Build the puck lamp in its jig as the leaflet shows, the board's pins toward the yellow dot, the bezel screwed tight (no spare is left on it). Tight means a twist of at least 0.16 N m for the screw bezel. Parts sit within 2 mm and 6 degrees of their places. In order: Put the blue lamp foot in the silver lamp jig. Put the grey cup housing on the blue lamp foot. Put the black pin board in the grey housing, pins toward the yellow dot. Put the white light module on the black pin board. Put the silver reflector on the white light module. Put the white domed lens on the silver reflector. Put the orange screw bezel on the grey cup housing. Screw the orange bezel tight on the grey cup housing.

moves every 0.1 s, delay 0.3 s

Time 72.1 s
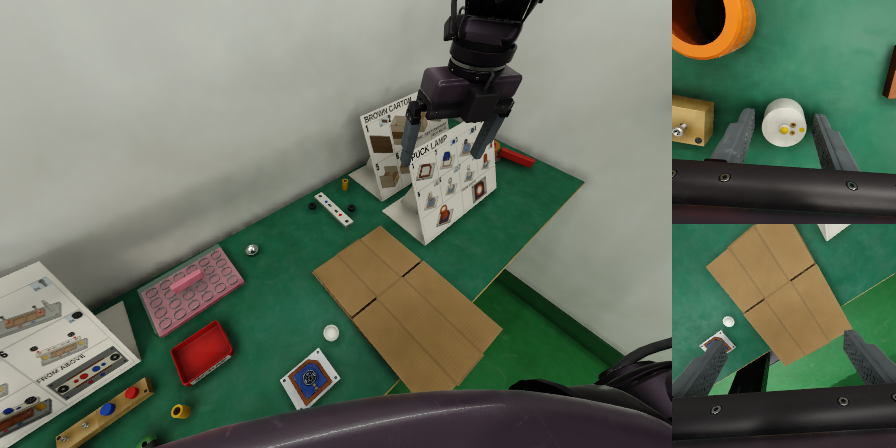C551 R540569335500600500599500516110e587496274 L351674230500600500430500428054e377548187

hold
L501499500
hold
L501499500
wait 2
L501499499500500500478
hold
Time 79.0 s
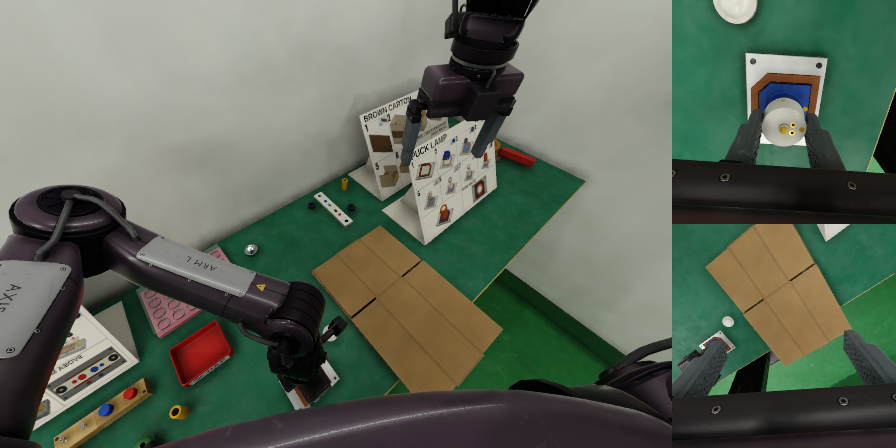C551 R540569334500600500599500516110e586496273 L483664272500600500561500420038e420566294

L499502499
L500502499
L500503499
L499503499
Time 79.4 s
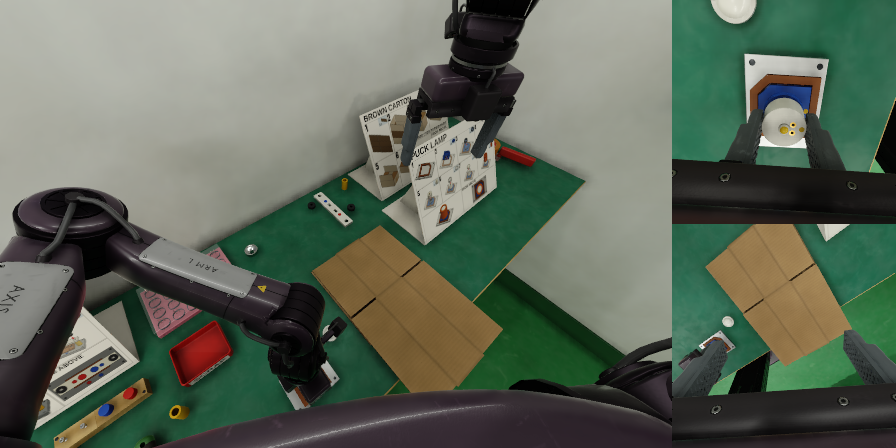C551 R540569334500600500599500516110e586496273 L483665272500600500561500420038e419567294

L499504499
L500504499e501499500
hold
L499500499
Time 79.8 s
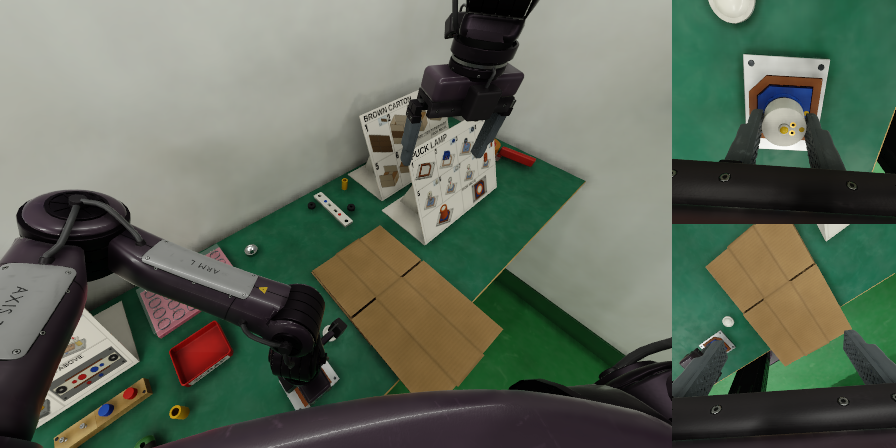C551 R540569334500600500599500516110e586496273 L483667272500600500561500420038e419568294

hold
hold
L499500499500500500516
hold
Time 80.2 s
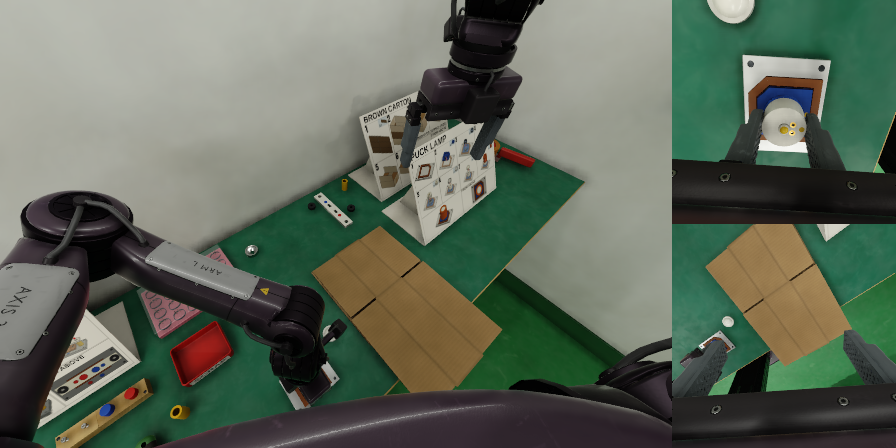C551 R540570334500600500599500516110e586496274 L483668272500600500561500420038e420568294

hold
hold
hold
hold
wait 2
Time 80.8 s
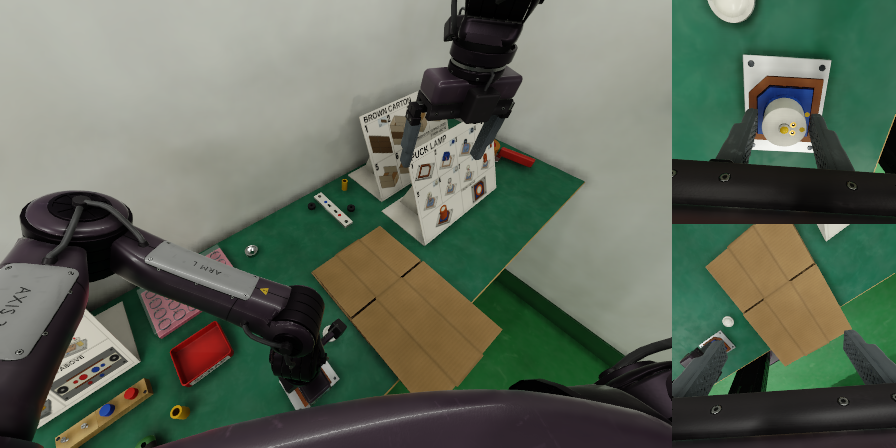C551 R540570334500600500599500516110e586496274 L483668272500600500561500420054e420568294

hold
hold
L499500498
hold
hold
L499499499
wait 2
L499494499
L499488500
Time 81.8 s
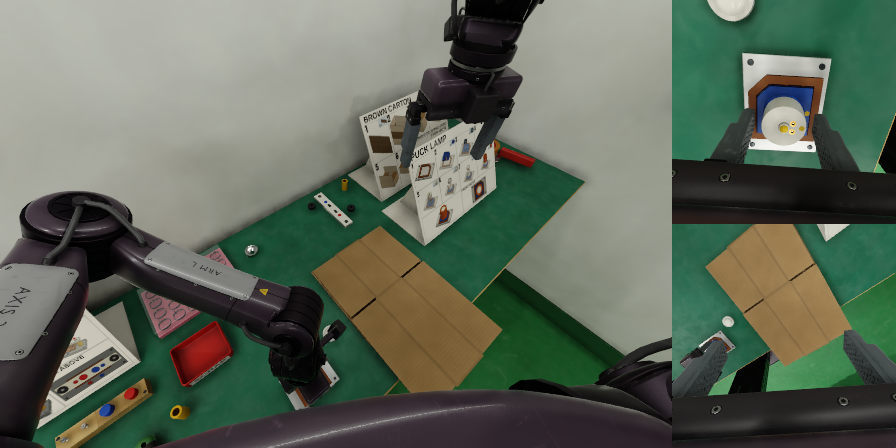C551 R540570334500600500599500516110e586496273 L482668272500600500561500420054e420568294

L495482507
L489479516
L482485529
L476494538
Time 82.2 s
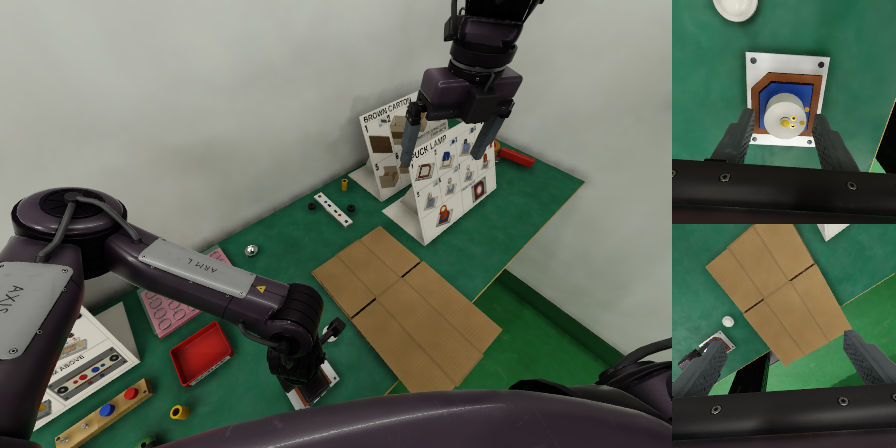C551 R540570334500600500599500516110e586496274 L481662274500600500561500420054e418565294

L474500542e474487489
L474500543e480487490
L474499543
L474499543
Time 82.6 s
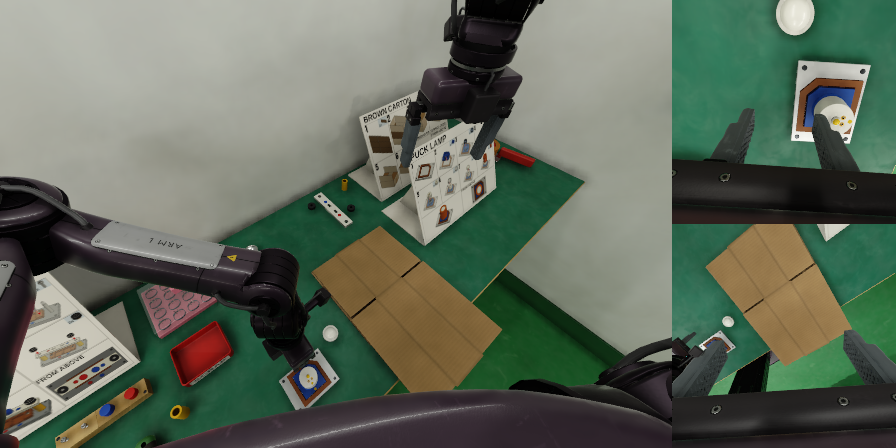C551 R540569334500600500599500516110e587496273 L471660291500600500561500420054e407558290

L474500543
L474500543e495495497
L474499543e501494500
L474499543
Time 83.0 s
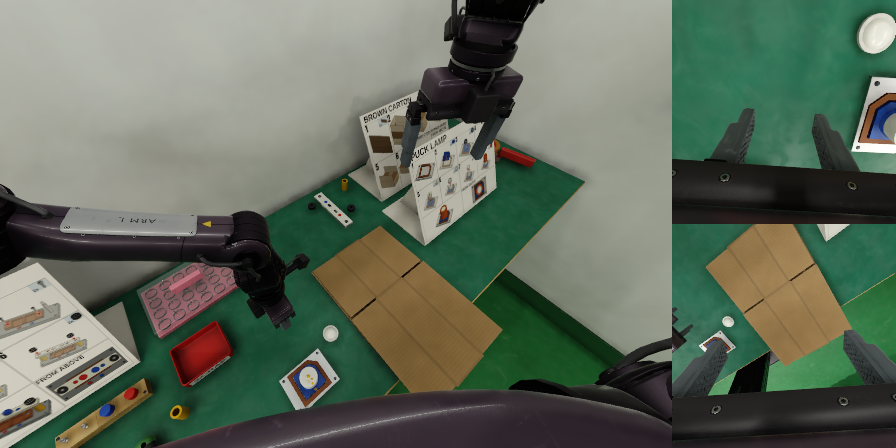C551 R540569334500600500599500516110e587496273 L461660308500600500561500420054e400555286

L475499542
L474499542
L474499543
L475500543e517502510
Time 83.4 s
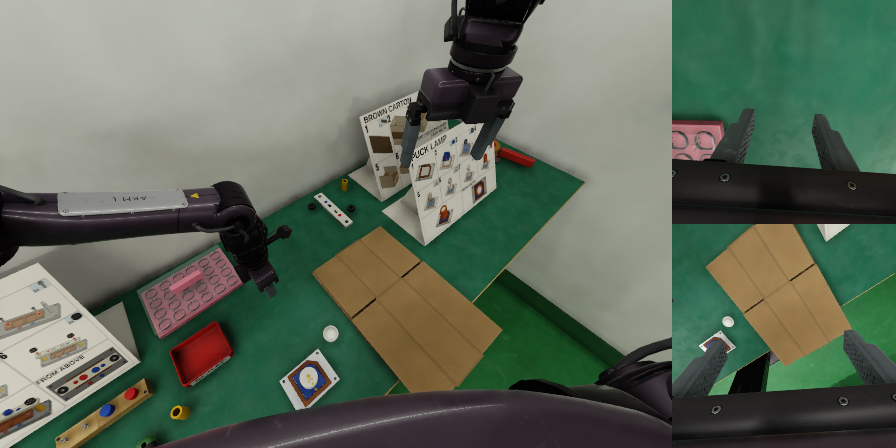C551 R540570334500600500599500516110e587496273 L450660327500600499561499420054e400553286

L475500542e521502512
L475500541
L479508534
L485517524
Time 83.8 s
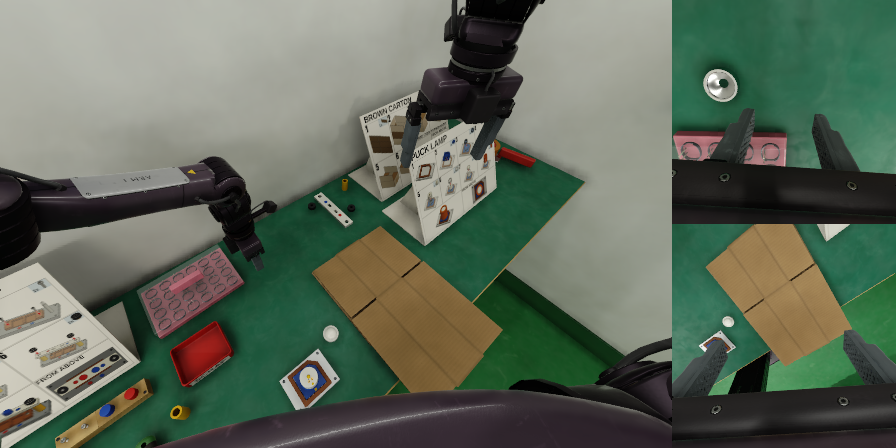C551 R540569334500600500599500516110e587496273 L438660349500600499561499420054e407554290

L492518512
L497513503
L499507498
hold
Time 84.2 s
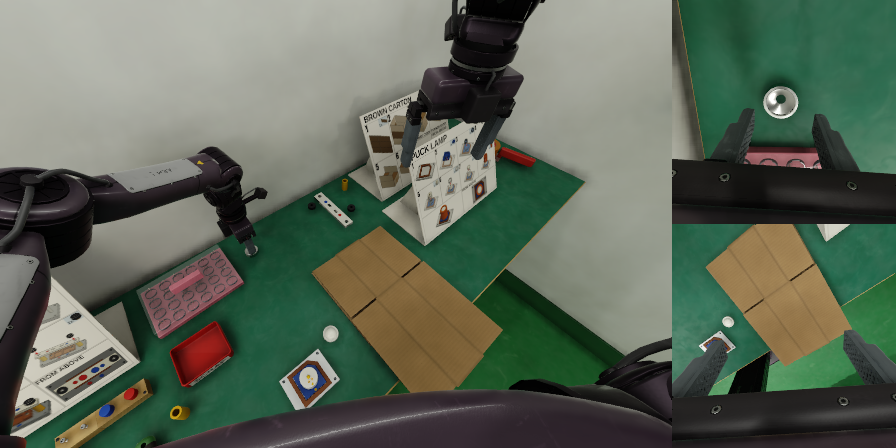C551 R540569334500600500599500516110e587496273 L432665358500600499560499420054e416560293

hold
hold
L501503499
L501507498
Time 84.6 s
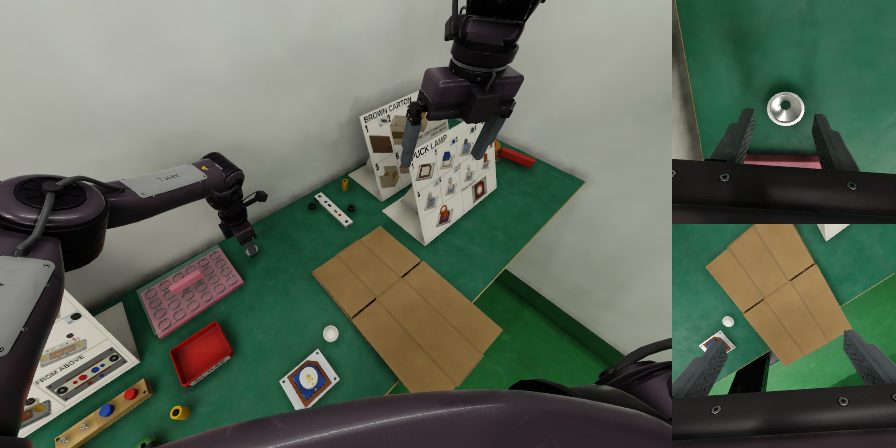C551 R540569334500600500599500516110e587496273 L432667358500600500561500420054e416561294

L501512498
L501513498
L501512498
L500508498
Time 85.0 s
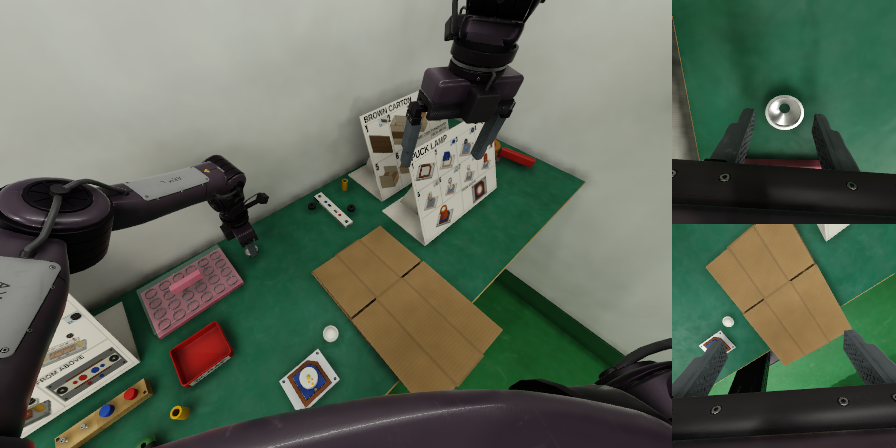C551 R540569334500600500599500516110e587496273 L432671358500600500561500420054e418564294

L500504498
hold
hold
hold
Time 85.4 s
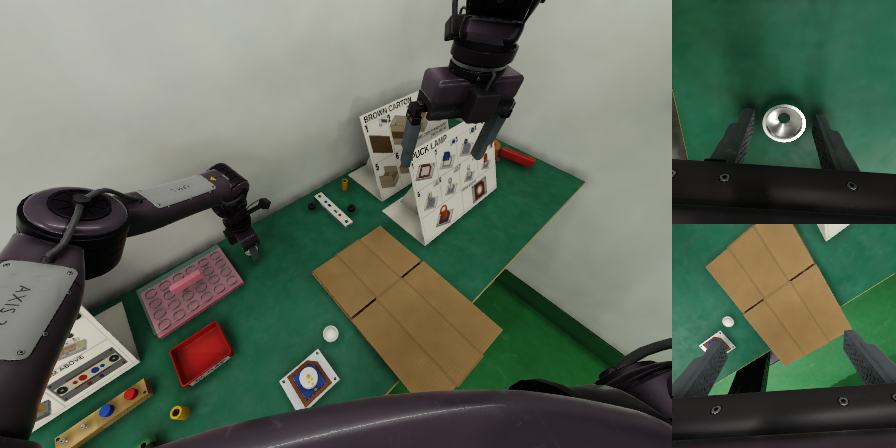C551 R540569334500600500599500516110e587496273 L433675358500600500561500420054e419567294

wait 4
L500498498500500500480
hold
L499499498
hold
hold
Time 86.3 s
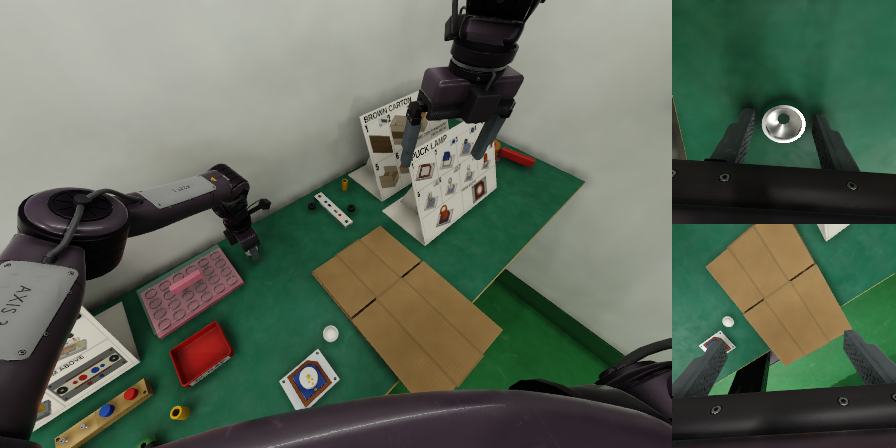C551 R540569334500600500599500516110e587496273 L433675358500600500561500420047e419567294

hold
L500497498500500500493
L500492498500500500504
L500482498
L499472498
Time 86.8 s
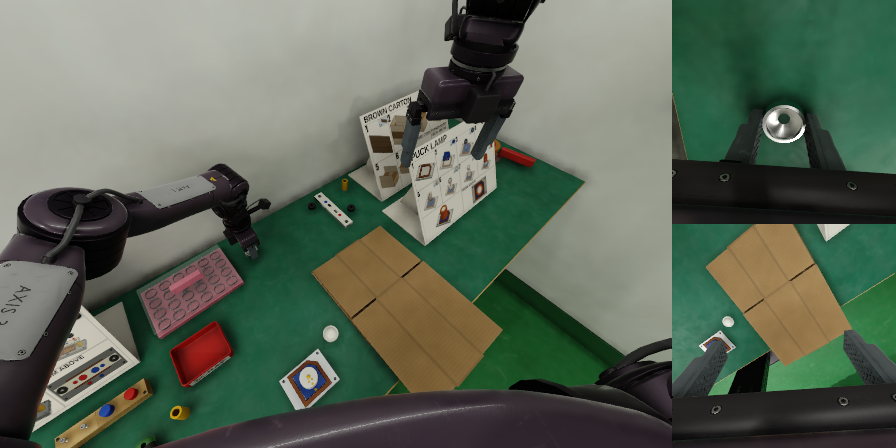C551 R540569334500600500599500516110e587496273 L433674358500600500561500420038e419566294

L499466498
L500464498e495477501
L500474498
L500491498
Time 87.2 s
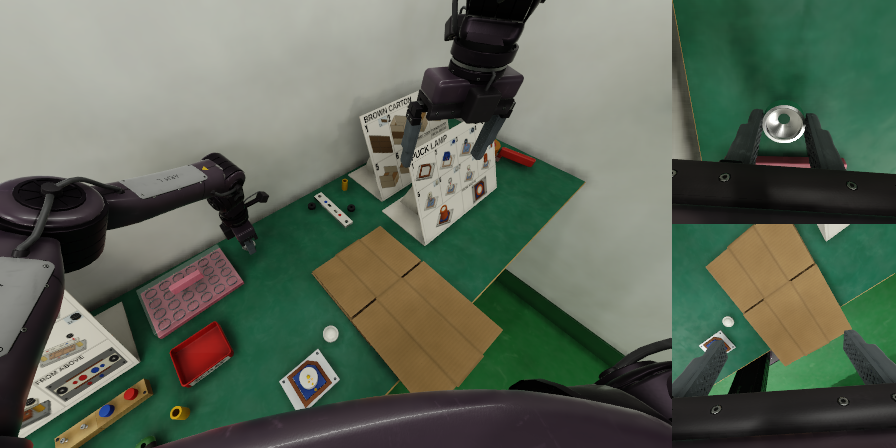C551 R540569334500600500599500516110e587496273 L433662358500600500561500420038e415559293

L500502498
hold
hold
hold
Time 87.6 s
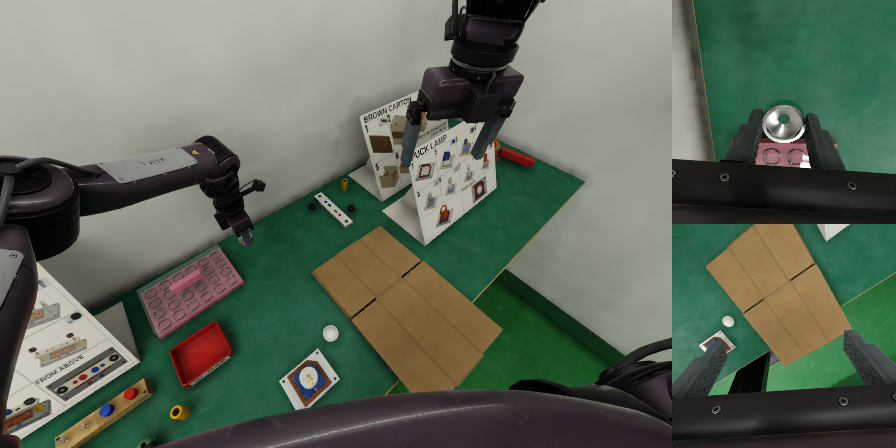C551 R540569334500600500599500516110e587496273 L433658358500600500561500420038e414555293

hold
R500497498 L500497499
R500492499e497492503 L500491499e504494502
R499484499e497483504 L500483499e504486501
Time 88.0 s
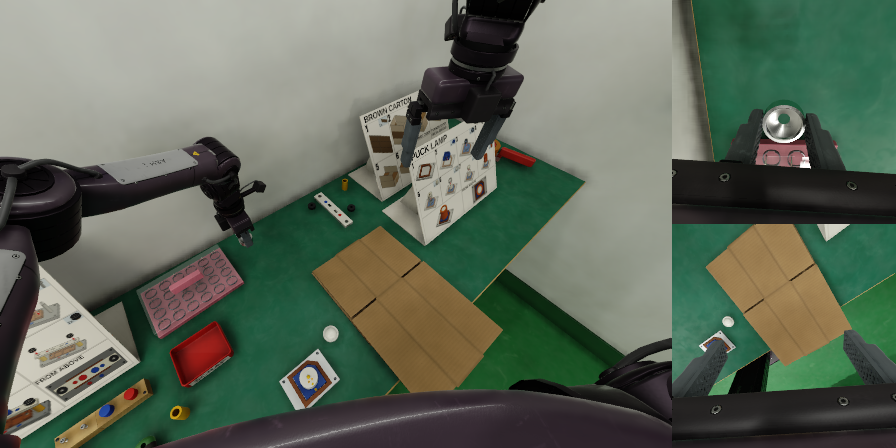C551 R540569334500600500599500516110e587496273 L433658358500600500561500420038e414555293

R499477498e497478503 L500477498e503480501
R500473498e495477502 L499473497e502479501
R500474498e495478502 L499474498e503479501
R500479498e496480503 L500479499e505482502
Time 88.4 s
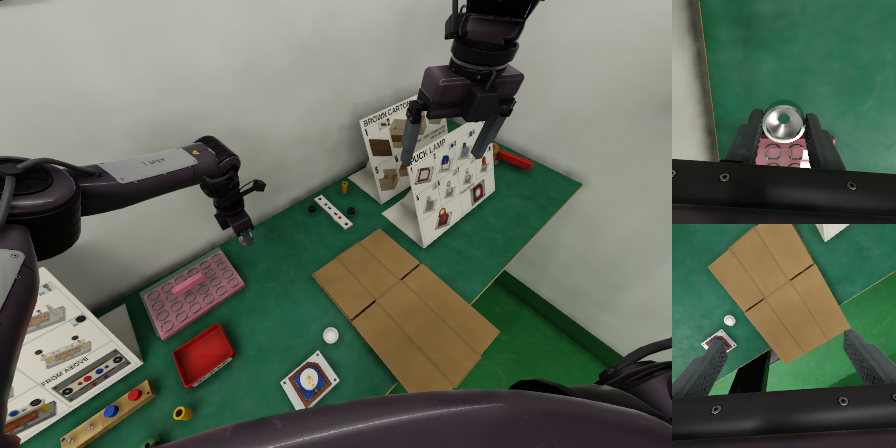C551 R540569334500600500599500516110e587496272 L433658358500600500561500420038e413555293

R500481499e497481504 L501481499e505484502
R500481499e497480504 L500481499e504483502
R500481499e498480504 L500481498e504483502
R500484498e499482505 L500484498e505485502
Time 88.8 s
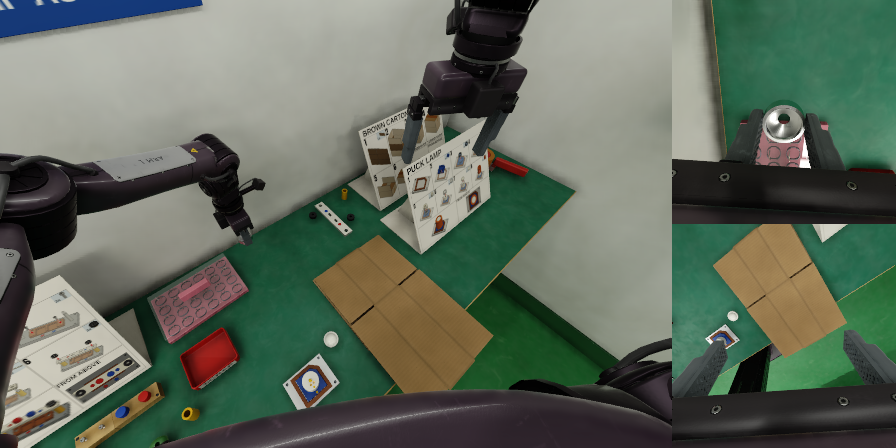C551 R540568334500600500599500516110e586496272 L433657358500600500561500420038e413555293

Re499489505 L499491498e505492502
R499498498
L500500498
hold
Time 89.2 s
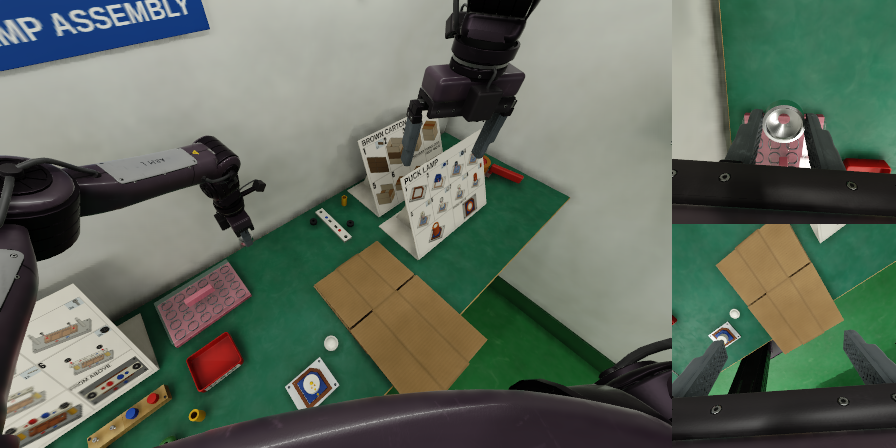C551 R540570334500600500599500516110e587496273 L433659358500600500561500420038e414555293

hold
L502500493
L506501486
L512504477
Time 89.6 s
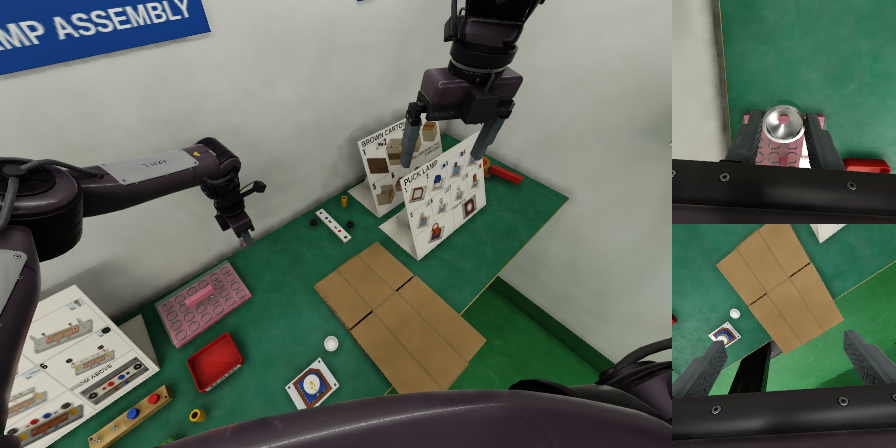C551 R540570334500600500599500516110e587496273 L433658358500600500561500420038e414555293

L518506468
L522509460
L524510456
L525510454e490503494
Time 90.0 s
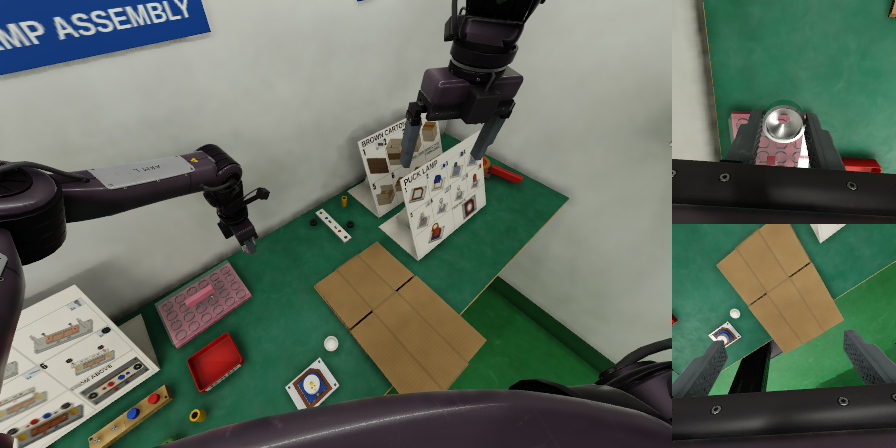C551 R540569334500600500599500516110e587496273 L438660349500600500561500420038e408555290

L526510455e495503497
L526510455
L526510455
L526510455
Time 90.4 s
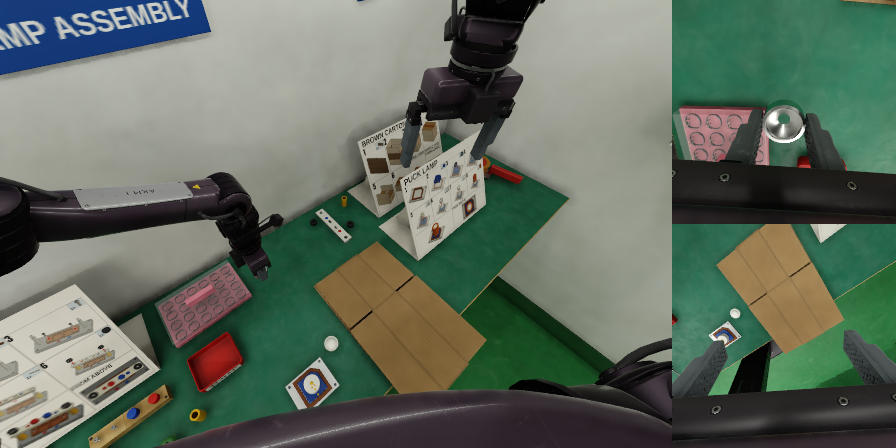C551 R540569334500600500599500516110e587496273 L449665330500600500561500420038e402556287

L525510454
L525511454500501500500e509511504
L526511455e513512506
L526510455e515515506
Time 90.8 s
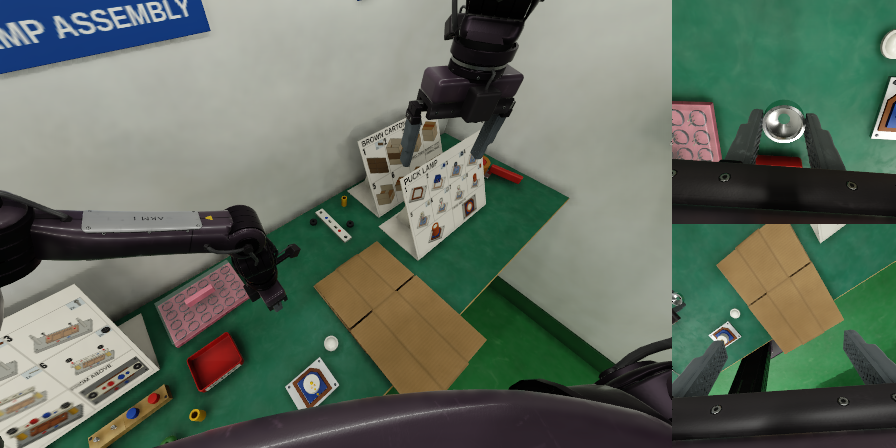C551 R540569334500600500599500516110e587496273 L461670308500600500561500420038e402561287

L526510455e516517506
L525510455e520518506
L524510455e522521505
L523510459e523520505
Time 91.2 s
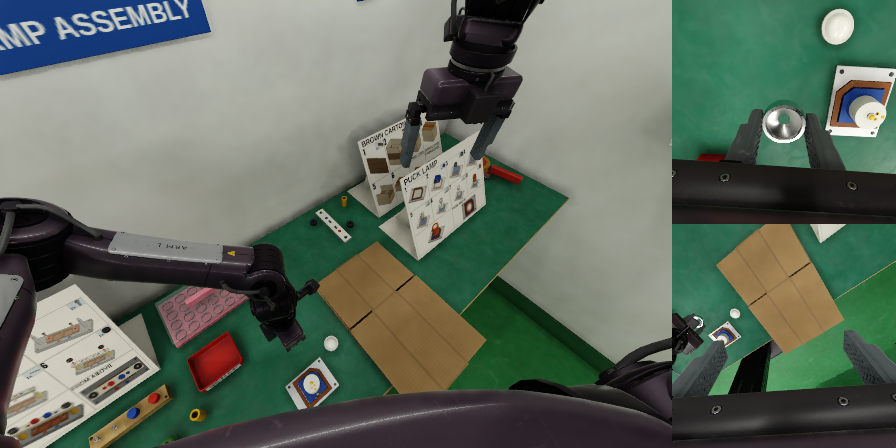C551 R540570334500600500599500516110e587496273 L471675291500600500560500420038e408567290

L519510466e522518503
L512510478
L505511490
L500507497
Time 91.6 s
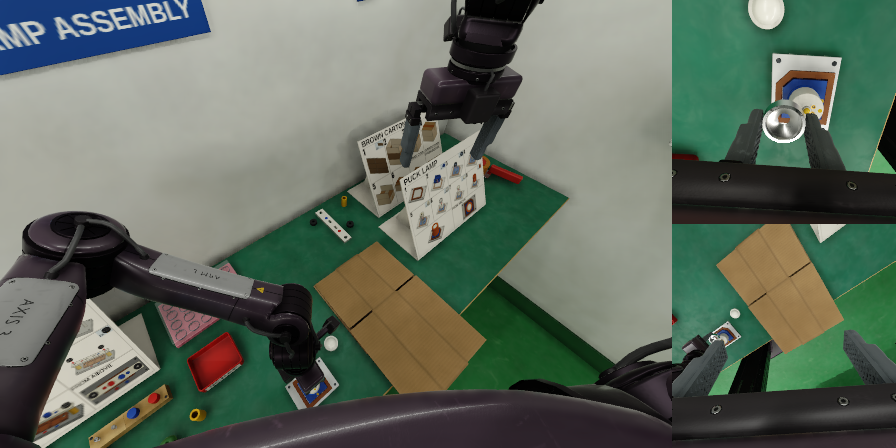C551 R540569334500600500599500516110e586496273 L481680274500600500560500420038e418576292

hold
hold
hold
R500499498 L500504499
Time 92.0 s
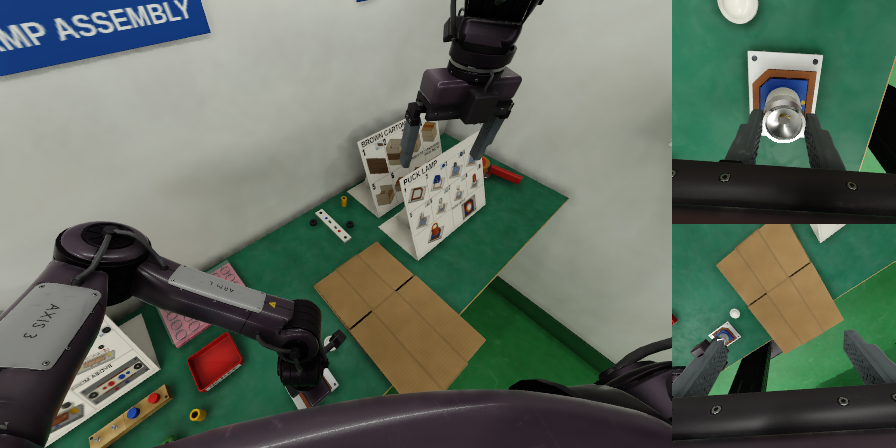C551 R540570334500600500599500516110e586496273 L483683272500600500560500420038e420579291

L500508500
L500506500
L500503500
L499502499
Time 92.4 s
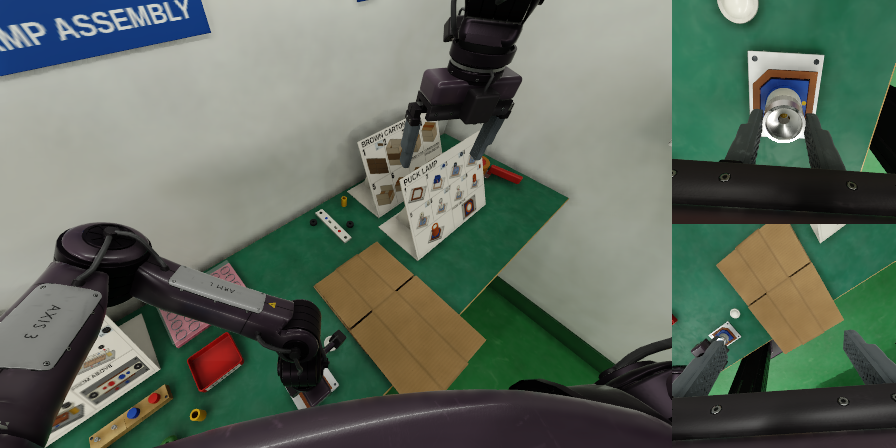C551 R540570334500600500599500516110e586496273 L483685272500600500560500420038e420580291

L499502498
hold
hold
L499500499500500500516
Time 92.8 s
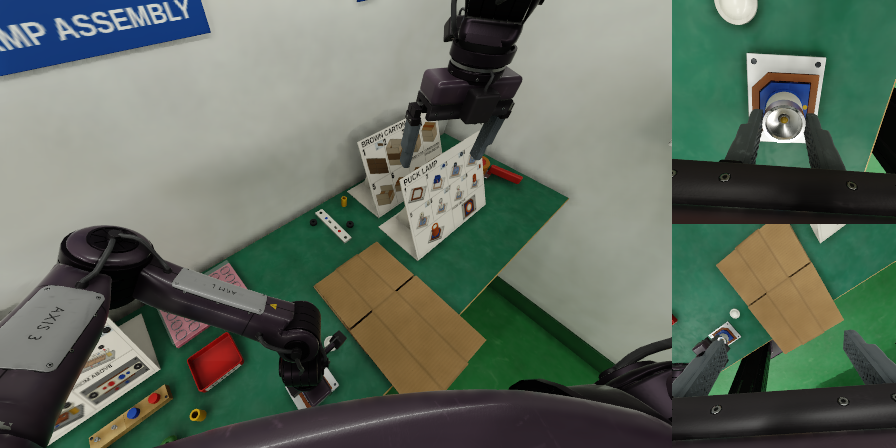C551 R540570334500600500599500516110e587496273 L483686272500600500560500420038e420581291

hold
hold
hold
hold
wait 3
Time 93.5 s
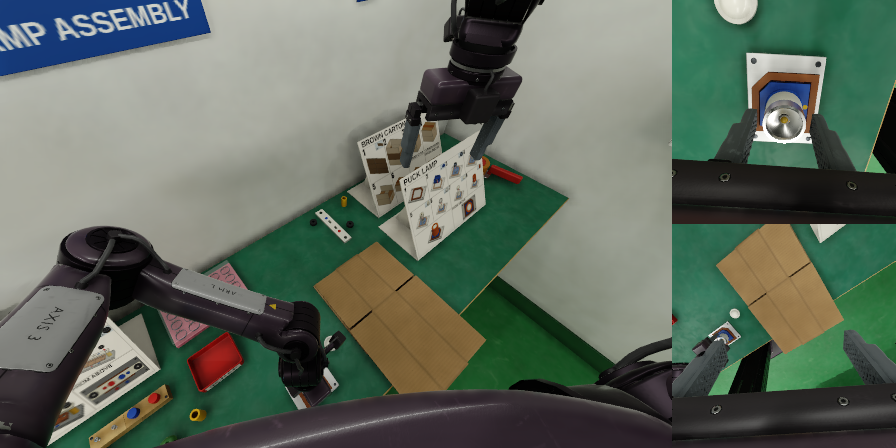C551 R540570334500600500599500516110e586496273 L483686272500600500560500420054e420581291

hold
hold
L500500499
hold
L499500499
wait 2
L499495499
L500490501
L504486508
L508484516
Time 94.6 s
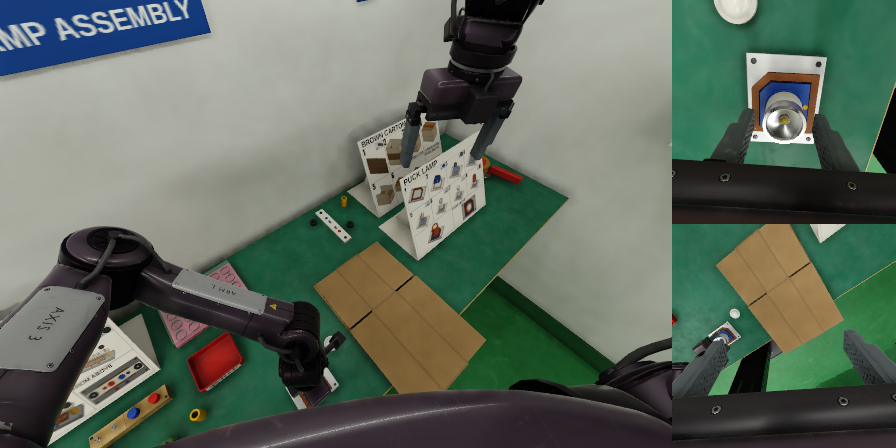C551 R540570334500600500599500516110e586496273 L483685272500600500560500420054e420580291

L512489528e510488507
L516497537
L518502541
L517507539
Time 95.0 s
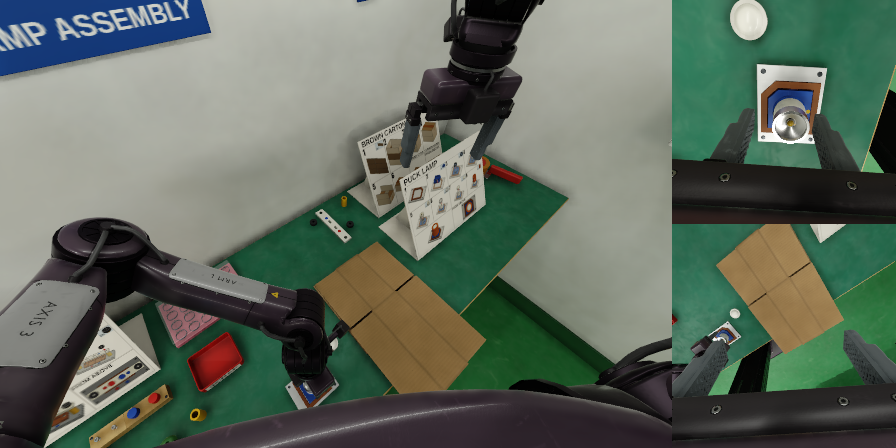C551 R540569334500600500599500516110e587496274 L487680282500600500560500420054e422576293

L513515528
L507522516
L502520506
L500513501
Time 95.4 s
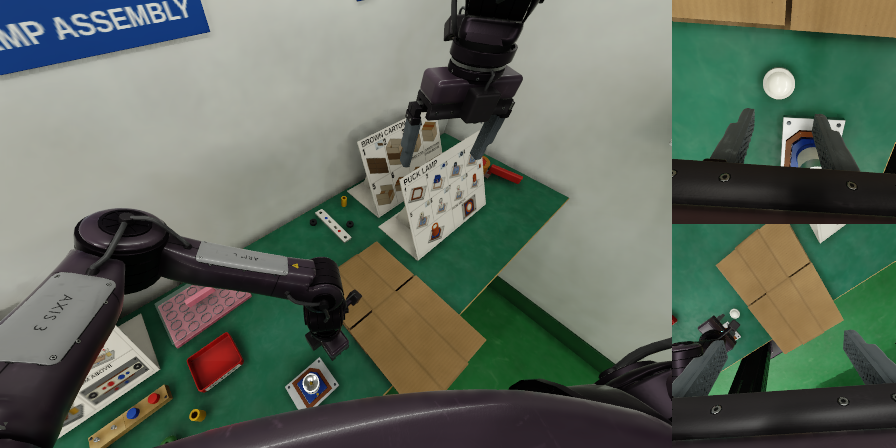C551 R540570334500600500599500516110e586496273 L493683295500600499560500420054e429577294

L499506499e504501500
hold
hold
hold
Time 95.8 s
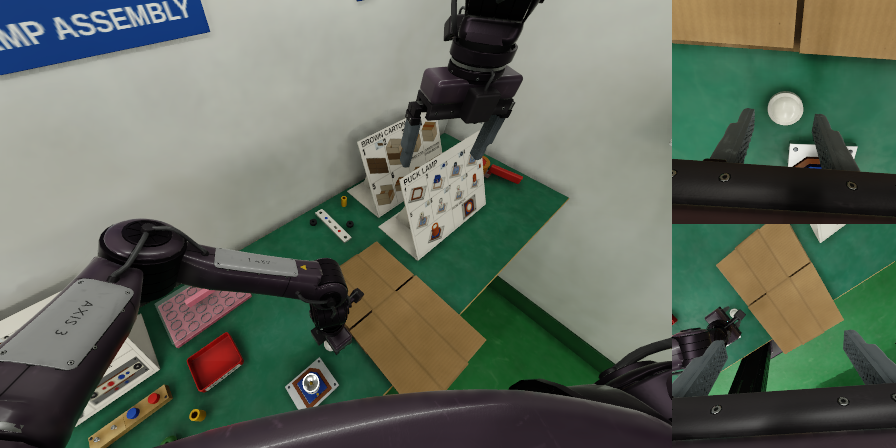C551 R540569334500600500599500516110e586496273 L494690297500600500560500420054e432580293

L500503498
L500507497
L499511497
L499513498
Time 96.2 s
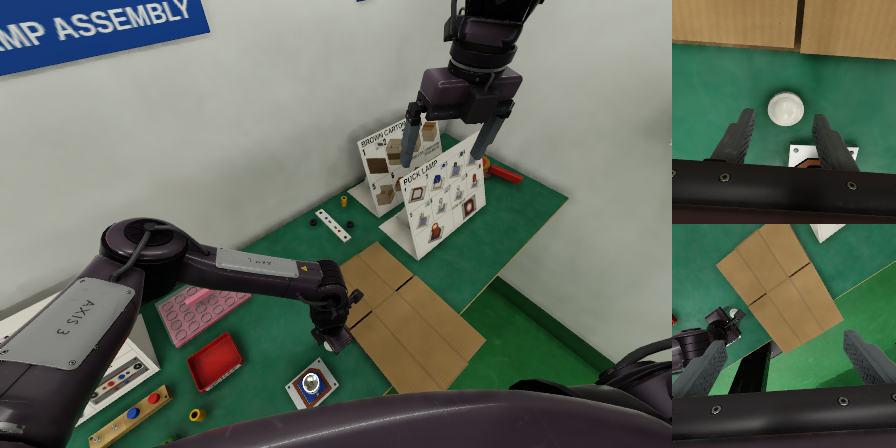C551 R540570334500600500599500516110e586496273 L494691297500600500560500420054e432580293

L499512499
L500509499
L500504499
hold
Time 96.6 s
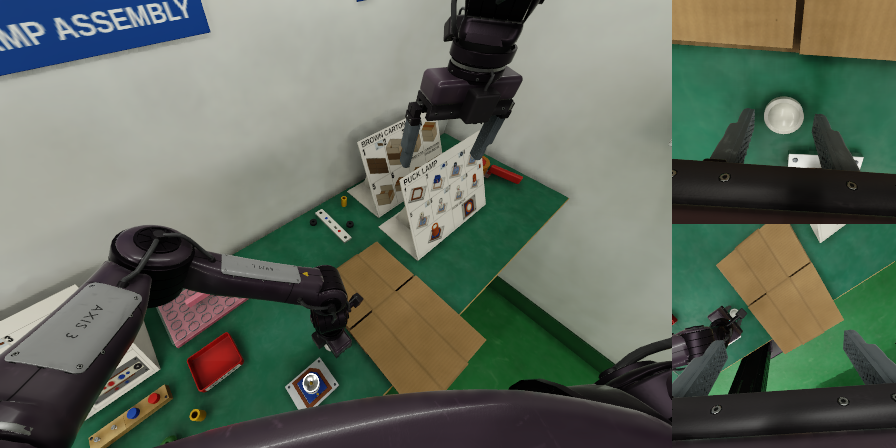C551 R540570334500600500599500516110e586496273 L494696297500600500560500420054e434584292

L499500499
hold
hold
hold
L499499499500500500480
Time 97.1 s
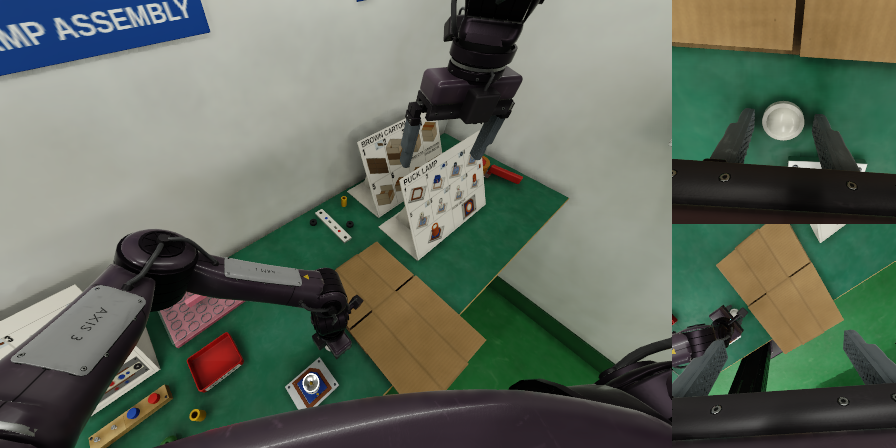C551 R540570334500600500599500516110e586496273 L494697297500600500560500420054e434584292

hold
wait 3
L500499499501500500494
L500496499
L499491499
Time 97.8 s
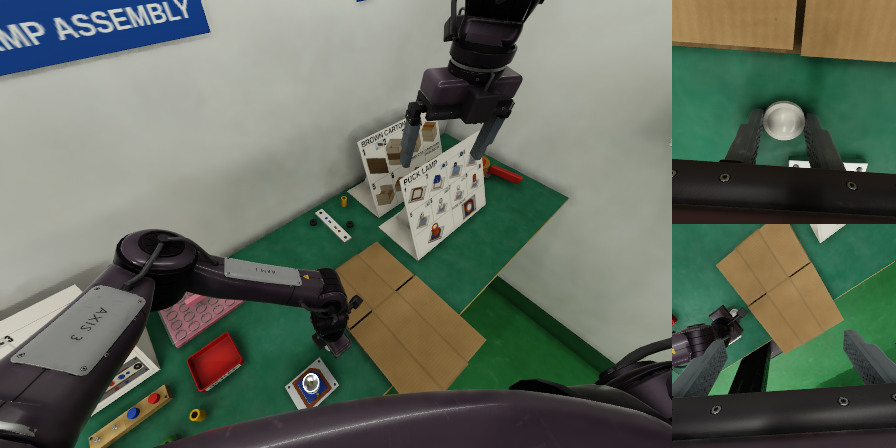C551 R540570334500600500599500516110e586496273 L494697297500600500560500420038e434584292

L499482499
L499470498e493482506
L496463492e489479506
L491463481e482482503
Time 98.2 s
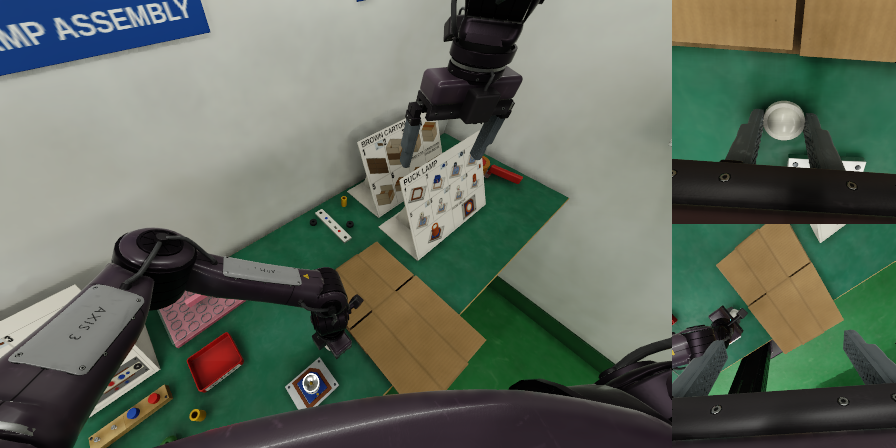C551 R540570334500600500599500516110e586496273 L494695297500600501560501420038e433582293

L485472469e480487500
L481485459e480496497
L479496455499500500500e482502495
L481500458e485504495
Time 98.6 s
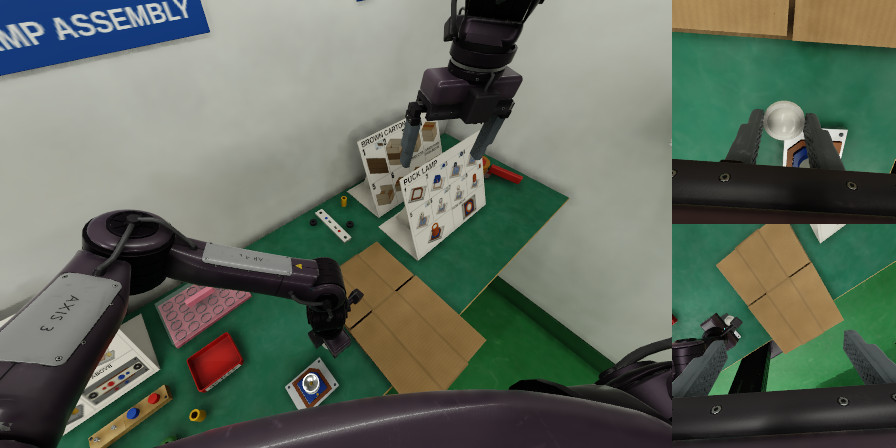C551 R540570334500600500599500516110e586496273 L492680292500600501560501420038e426574294

L487502470
L493507484
L497508493
hold
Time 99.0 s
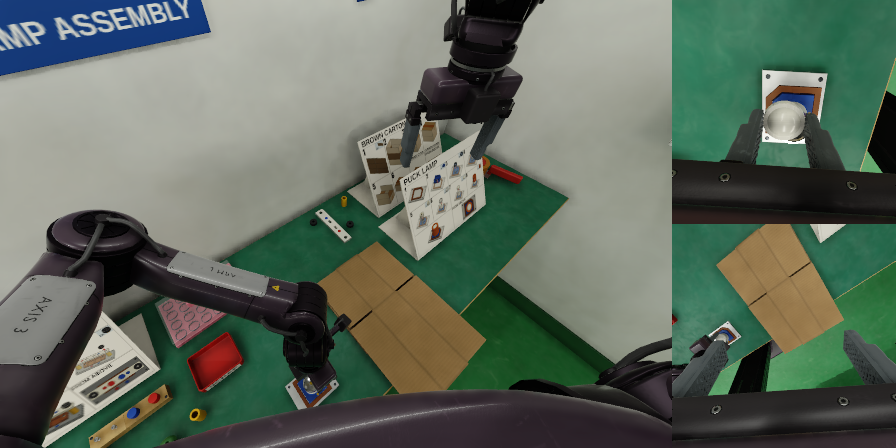C551 R540569334500600500599500516110e587496273 L484678274500600500560500420038e420576292

hold
hold
L499504499
L499508499
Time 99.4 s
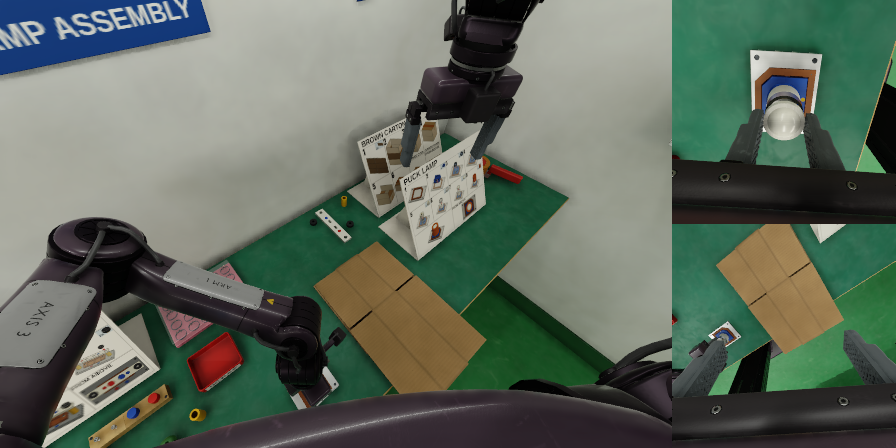C551 R540569334500600500599500516110e586496273 L483680272500600500560500420038e419577292

L500506499
L500503499
L499502499
L499502499
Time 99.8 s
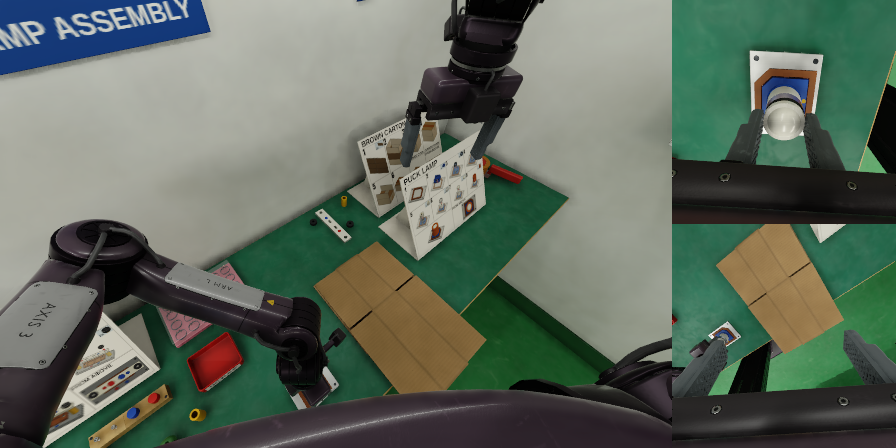C551 R540569334500600500599500516110e586496273 L483682272500600500560500420038e420579291

L499501499
hold
hold
L499500499500500500529
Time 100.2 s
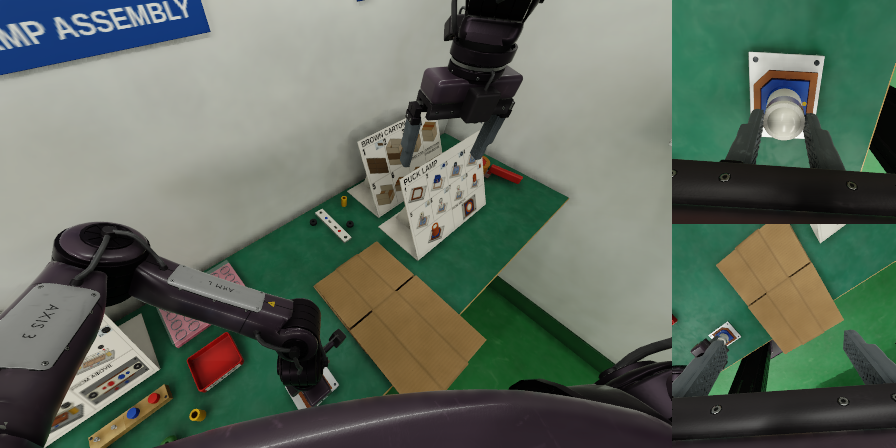C551 R540569334500600500599500516110e586496273 L483683272500600500560500420038e420579291

hold
hold
hold
hold
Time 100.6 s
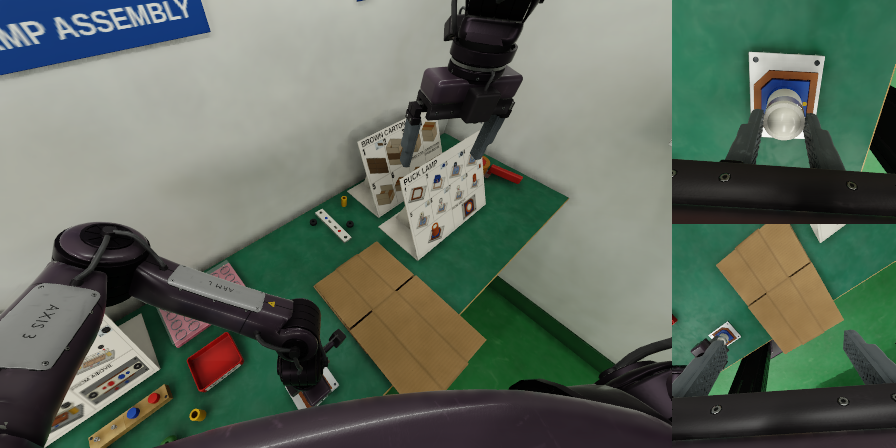C551 R540569334500600500599500516110e586496273 L483683272500600500560500420038e420579291

hold
hold
hold
hold
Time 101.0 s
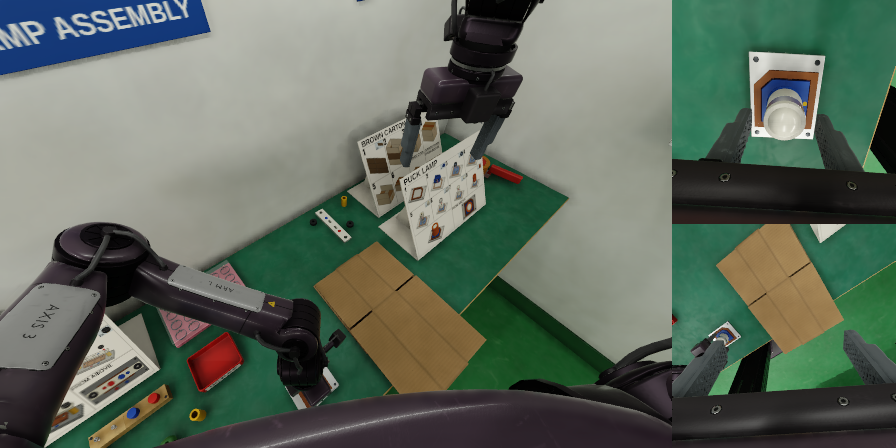C551 R540569334500600500599500516110e586496273 L483683272500600500560500420067e420579291

hold
L500494499
L497487499
L485482499500504500500
L471481500500509500500
L457486500500513500500e460474489
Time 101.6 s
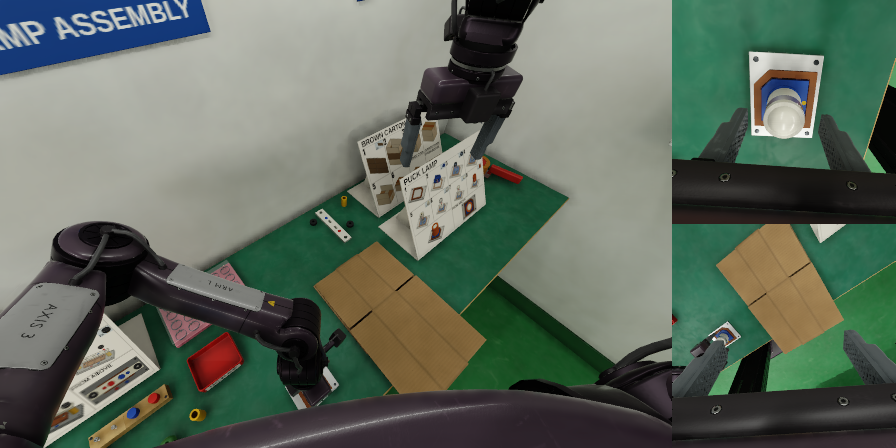C551 R540569334500600500599500516110e586496273 L481680272500600500559500419067e419578291

L448493500500515500500
L445495501500516500500e443485466
L446494500500516500500e438495451
L446494500500517500500e442496442
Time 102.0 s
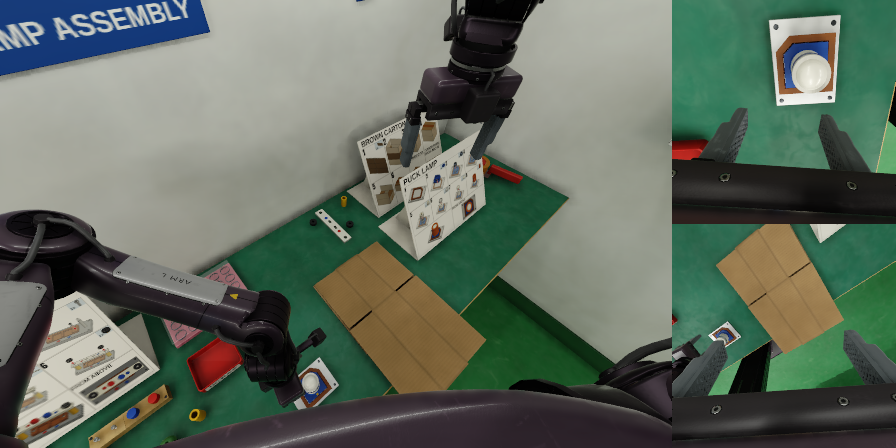C551 R540570334500600500599500516110e586496273 L465675272500600500545500411067e402568286

L446496499500517500500e450496436
L445497498501517500500e461491435
L445497496501519500500e471490435
L446497495500520501500e477491437
